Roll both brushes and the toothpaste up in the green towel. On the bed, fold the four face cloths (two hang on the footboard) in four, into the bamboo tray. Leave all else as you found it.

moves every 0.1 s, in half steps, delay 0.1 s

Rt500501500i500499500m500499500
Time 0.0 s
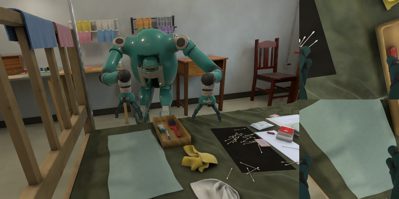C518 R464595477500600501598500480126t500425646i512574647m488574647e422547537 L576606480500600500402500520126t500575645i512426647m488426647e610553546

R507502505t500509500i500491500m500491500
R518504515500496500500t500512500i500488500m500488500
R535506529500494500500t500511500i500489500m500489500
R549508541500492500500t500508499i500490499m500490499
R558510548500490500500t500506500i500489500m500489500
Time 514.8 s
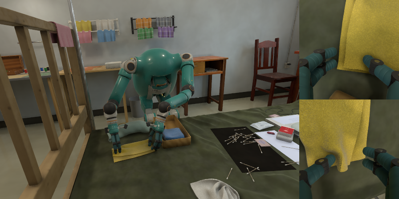C518 R446635455514592463532460414046t500468646i512531647m488531647e423602547 L495637465464586465456518588044t500533645i512471647m488471647e562582544

R503498493 Lt500499500
hold
Lt500498500
Lt500498500
Rt500504500i500495500m500495500 L500498500t500498500
R502496502504500501500t500505500 L500484502t500498500
R504492501513500504500t500505500i500494500m500494500 L502466502
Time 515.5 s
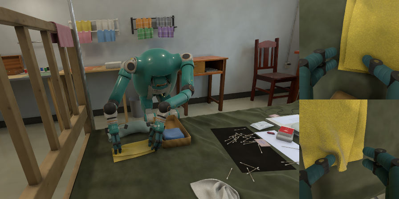C518 R447635454514592463532460414043t500469646i512529647m488529647e424602545 L495637465464586465456518588043t500531645i512471647m488471647e562581544

R506486501521500507500t500505500i500495500m500495500 L508444503
R507484503525500508500t500504499i500497499m500497499 L515430504
R509488505524500509500t500512496i500490497m500490497 L523430505498502502500e541488490
R509496507519500507500t500504499i500497499m500497499 L529438504497502505500e547492493
R507502507513500504500t500508498i500493499m500493499 L541444504495502507500
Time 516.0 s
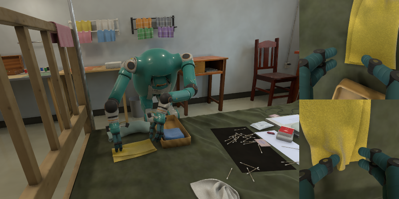C518 R448632456507598481535480408023t500480644i512520645m488520645e427596535 L499621466463586464457519588042t500530645i512471647m488471647e571579542

R505504507511500504500t500495502i500504501m500504501 L551446505495502509500
R507504507511500504500i500504501m500504501 L561450503495502509500
R507506507510500503500 L571454502495502509500
R507508507510500503500i500502501 L577458503493502509500
R505508505511500504500 L579460503493502509500
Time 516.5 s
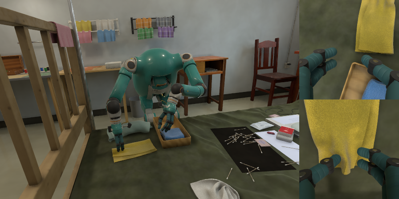C518 R450633458504600491535490407029t500476645i512522646m488522646e429594532 L515607467456580460457520588042t500530645i512471647m488471647e589581546

R505506503509500505500 L577462503493502509500
R502506502508500503500 L575464503495502509500
R500508502 L574468505495502509500
R500508502 L574470505495502509500e558494526
R500508502 L574472505495502507500
